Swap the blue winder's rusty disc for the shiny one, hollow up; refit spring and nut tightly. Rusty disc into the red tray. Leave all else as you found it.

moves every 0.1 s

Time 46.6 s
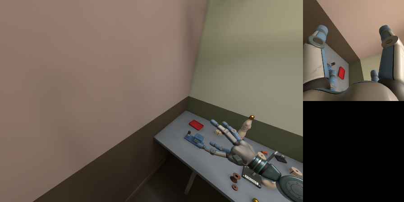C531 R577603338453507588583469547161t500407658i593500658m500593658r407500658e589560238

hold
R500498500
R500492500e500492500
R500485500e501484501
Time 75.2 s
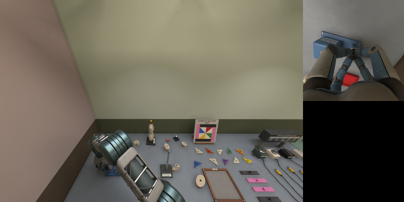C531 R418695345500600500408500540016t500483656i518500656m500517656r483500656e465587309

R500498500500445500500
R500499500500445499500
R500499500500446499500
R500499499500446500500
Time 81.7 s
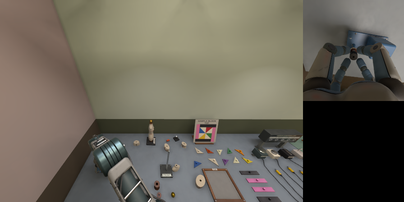C531 R418695345500600500580500441028t500477658i523500658m500524657r476500657e461590303

R500500500500499500500t500506500i494500500m500496500
R501500500500493500500t500505500i495500500m500496500r505500500
R501500500500481500500i496500500m500496501r505500501
R500499500500463500500t500501499i499500499m500496500r504500500
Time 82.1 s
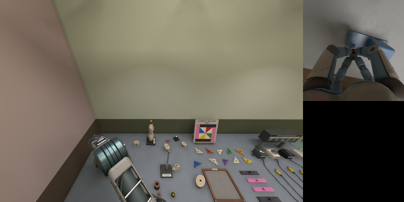C531 R418695345500600500591500458020t500481658i519500658m500520658r481500658e461590303

R500500500500450500500t500505498i493500497m500496498r505500497
R500500500500446500500t500511495i484500492m500487493r514500492
R500499500500445500500t500515493i478500489m500482490r519500489
R501499500500445500500t500513493i481500490m500484491r518500490
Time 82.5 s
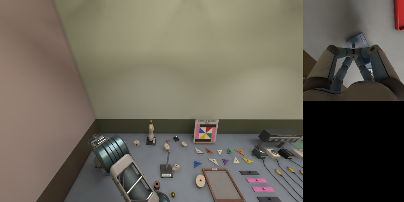C531 R418695345500600500594500534016t500483657i517500657m500518657r482500657e462589305

R501499500500445500500t500511494i483500491m500485492r516500491
R501499500500446500500t500510495i484500492m500486493r515500492
R501499500500446500500e501499501
R501499500500445500500i483500491m500486492
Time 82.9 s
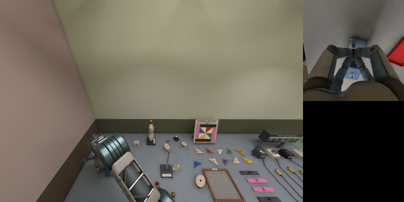C531 R418695345500600500542500591016t500483657i518500658m500519657r482500657e463588306

R501499501500445500500
R501499501500446500500
R500499501500446500500
R500499501500446500500t500511494i482500490m500485492r517500491
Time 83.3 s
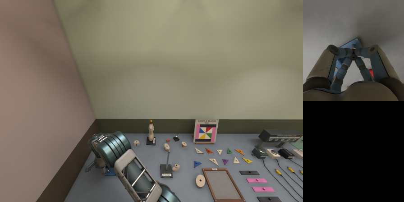C531 R418695345500600500464500593016t500483657i517500657m500518656r482500657e464587308

R500499501500445500500
R500499501500445500500
R500499501500446500500t500512494i481500489m500483491r518500490
R500499501500446500500i480500488m500482490r519500489
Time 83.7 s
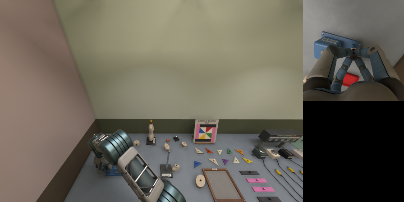C531 R418695345500600500408500540016t500483657i518500657m500518656r482500657e465587310

R499499501500445500500t500513494i479500488r520500489
R499499500500445500500
R499499500500445500500t500513493m500481490
R499499500500445500500
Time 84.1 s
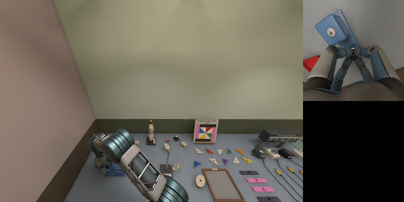C531 R418695345500600500408500462016t500484657i517500657m500518656r482500657e466588311

R499499500500446500500m500482490e501500500
R500499500500446501500
R500499500500445501500
R500499500500445500500
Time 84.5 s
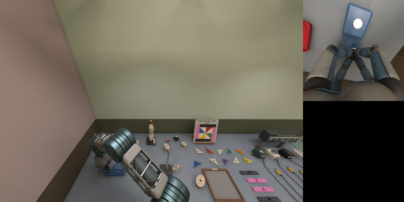C531 R418695345500600500462500407016t500484657i517500657m500519656r482500657e467588312

R500499499500446500500
R500499499500446500500i478500488m500480489r521500488
R500499499500445500500
R500499499500445500500
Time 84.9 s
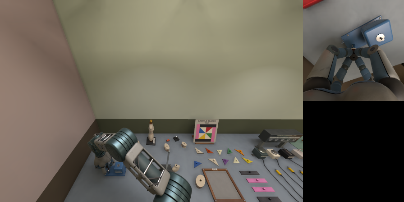C531 R418695345500600500540500408016t500484657i517500657m500518656r482500657e469589314

R500499499500451500500
R501499499500462500500
R501499499500477500500
R501499499500490500500
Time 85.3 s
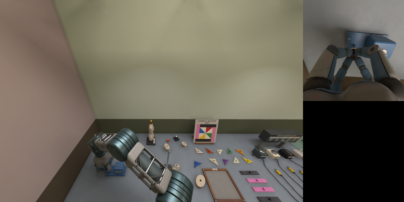C531 R418695345500600500577500437016t500484657i517500657m500518656r482500657e470590314

hold
hold
Rt500510495i483500491m500485492r516500491
R501499499500502500500t500503499i494500498m500495498r506500498
R501499499500506500500t500499500i501500500m500501500r499500500
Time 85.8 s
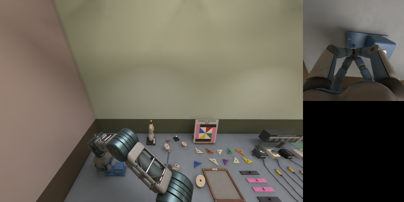C531 R418695345500600500577500436018t500483657i518500658m500519657r482500657e470590314

R501499499500512500500t500497500i503500500m500503500r497500500
R500500500500529500500t500496499i505500499m500505499r495500499
R500500500500545500500m500504499
R500500500500553500500m500501500r498500500
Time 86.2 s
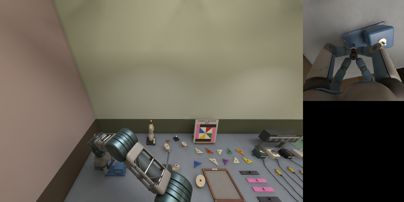C531 R418695345500600500539500408026t500478657i523500657m500523656r477500656e469589314

R500499500500554501500t500498500i502500500m500500501r499500500
R500499500500555501500t500498501m500500501r499500501
R501500501500555500500t500498501m500501501
R501500500500554499500e493498495
